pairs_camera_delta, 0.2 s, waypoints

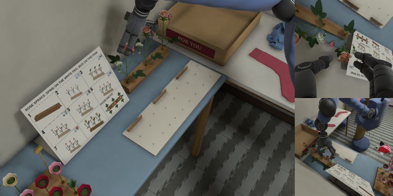R -87 -226 1322, -35 53 78, -23 75 -62, 60, tips 0 -42 177, 15 41 178, -15 41 178. Base. Camera 1183, 0 -62 -78

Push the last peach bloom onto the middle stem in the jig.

position x=+20 y=-19 z=-48 grip=+1 thumb thumb_x=+0 thumb_y=+0 thumb_z=+0 index index_x=+0 index_y=+0 index_z=+0 middle middle_x=+0 middle_y=+0 middle_z=+0 | base forward=+0 left=+0 turn_left=+0.0
